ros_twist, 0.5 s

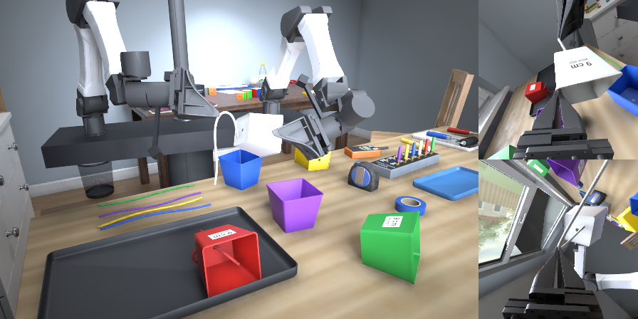R 466 1 222, 40 92 0, -84 36 -41, 2. L 495 135 176, 19 -95 -24, -90 -7 -44, 1. Camera 1145 -143 364, -90 26 -34, 29 96 -3

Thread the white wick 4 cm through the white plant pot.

right_twist: {linear: {x: -0.001, y: 0.004, z: -0.004}, angular: {x: -0.01, y: 0.01, z: -0.01}}
right_gripper: {position: 0.000}
left_twist: {linear: {x: 0.000, y: 0.000, z: 0.000}, angular: {x: 0.00, y: 0.00, z: 0.00}}
left_gripper: {position: 0.000}
